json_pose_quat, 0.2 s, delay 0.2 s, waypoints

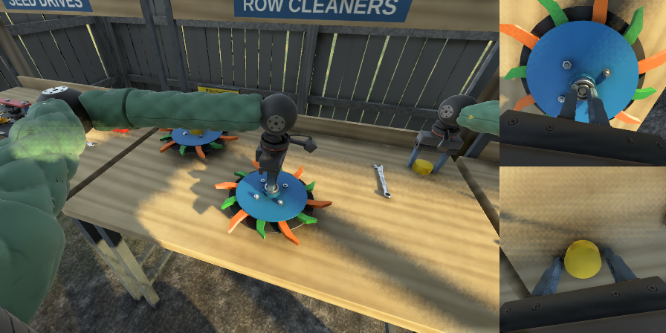R 924 -358 20, 0 0 -100, 0 100 0, 70. L 599 113 86, 0 0 -100, -100 1 0, 18. Base. Camera 142 26 519, 74 25 -63, 31 -95 0
{"right": {"position": [0.924, -0.358, 0.020], "rotation": [0.000, -0.001, 1.000, 0.001], "gripper": 0.070}, "left": {"position": [0.599, 0.113, 0.086], "rotation": [0.000, -0.703, 0.711, -0.001], "gripper": 0.018}, "base": [0.000, 0.000, 0.000]}

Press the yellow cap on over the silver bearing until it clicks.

{"right": {"position": [0.924, -0.356, 0.020], "rotation": [0.003, 0.004, 1.000, -0.001], "gripper": 0.015}, "left": {"position": [0.599, 0.113, 0.072], "rotation": [-0.001, -0.704, 0.710, 0.002]}}
